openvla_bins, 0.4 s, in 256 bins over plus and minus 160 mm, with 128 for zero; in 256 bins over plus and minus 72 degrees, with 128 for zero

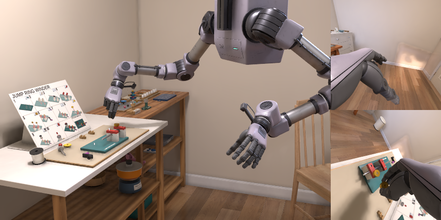R -263 25 1993, -26 92 28, -1 28 -96, 17, tips 15 30 124, 22 61 126, 5 63 125, -12 42 56, -28 39 51. L 220 147 1296, -69 72 0, -6 -6 100, 96, tips 15 12 123, 26 -105 124, 5 -106 125, -16 -106 122, -40 -102 103. Base. Camera 619, -2 -97 -24

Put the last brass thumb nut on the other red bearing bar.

128 149 69 126 124 101 6 128 128 128 128 128 128 128 128 128 128 128 128 128 128 128 128 128 128 128 128 128 255 128 128 128 128 128 128 128 128 128 128 128 128 128 128 128 128 128 128
